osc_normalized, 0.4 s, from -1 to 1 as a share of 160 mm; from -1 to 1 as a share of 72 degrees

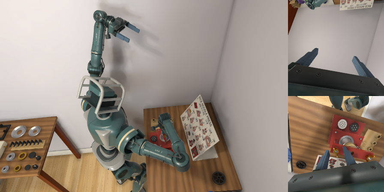R 297 -258 1009, 1 0 -100, 21 98 0, 42. L 346 19 1670, 33 -86 -39, 91 40 -10, 110. Base. Camera -203 -772 2212, 39 55 -73, 74 -66 -10

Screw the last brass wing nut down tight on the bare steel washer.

[0.000, 0.000, 0.000, 0.000, 0.000, -0.002, 0.99, 0.000, 0.000, 0.000, 0.000, 0.000, 0.000, -1.00, 0.000, 0.000, 0.000]
